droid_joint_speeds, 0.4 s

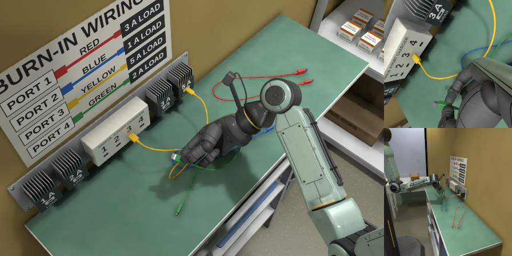R joints 80 3 108 48 -100 68, 366 -356 114, 86 47 -20, 8 -52 -85, 0, tips 23 45 128, 26 67 131, 8 54 76, -14 52 67. Torso joints 710. Base. Camera 443 101 928, -12 -55 -82, -98 21 0

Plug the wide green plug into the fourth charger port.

[-0.01, 0.08, -0.06, 0.00, -0.08, 0.72, 1.00, 0.001, 0.018, -0.010, 0.003, -0.018, -0.012, 0.000, 0.000, 0.000, 0.000, 0.000, 0.000, 0.000, 0.000, 0.000, 0.000]
